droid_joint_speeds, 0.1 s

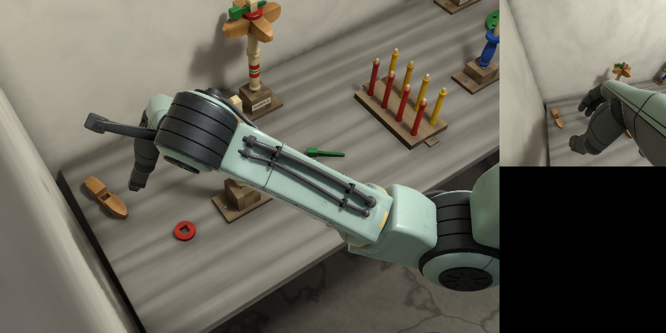R joints -46 14 109 -31 -94 86, 547 346 297, 23 40 -89, 77 -64 -8, 55, tips 20 18 149, 31 92 150, 8 92 150, -13 48 80. Torso joints 761. Camera 52 462 925, 51 -31 -81, -56 -83 -4

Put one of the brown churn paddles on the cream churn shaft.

[0.31, 0.28, -0.68, 0.18, 0.55, 0.20, 0.56, 0.000, 0.000, 0.000, 0.000, 0.000, 0.000, 0.000, -0.018, 0.001, 0.000, 0.000, 0.000, 0.000]
